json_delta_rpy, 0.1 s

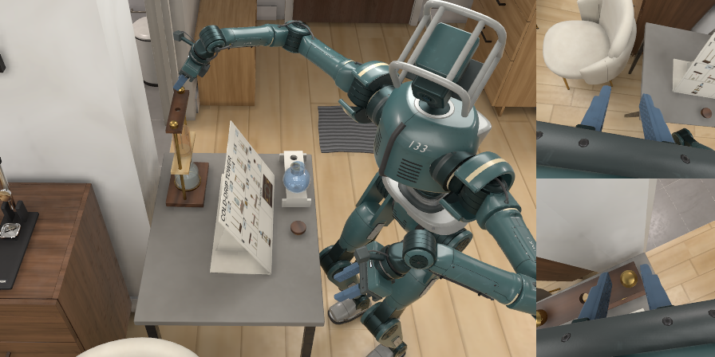R 476 -610 404, 40 -38 -83, -69 -73 0, 39. L 477 249 424, 53 -37 -77, -57 -82 0, 39. Base. Camera 942 691 1450, -35 -57 -74, -86 51 2

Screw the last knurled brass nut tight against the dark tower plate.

{"right": {"position": {"x": 0.9, "y": -0.8, "z": 1.5}, "rotation": {"roll": 3.1, "pitch": 3.3, "yaw": -0.3}}}
